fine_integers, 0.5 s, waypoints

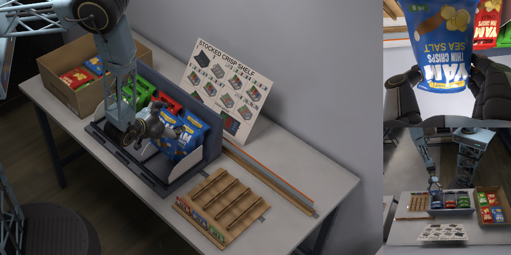R 674 -18 224, 63 58 -52, -60 78 15, 79, tips 0 -53 176, 30 48 178, 0 49 178, -30 48 178. Base. Camera 553 -1256 1472, 11 69 -72, 99 -16 0
67389,-1769,22374,-6087,20760,5453,7924,0,-5315,17568,3034,4807,17818,0,4939,17836,-3034,4820,17813,0,0,0

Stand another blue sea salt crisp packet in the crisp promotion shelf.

68814,-1078,14368,-6215,20630,5385,7739,0,-5247,17494,3034,4680,17807,0,4938,17829,-3034,4746,17806,-16,1,-3
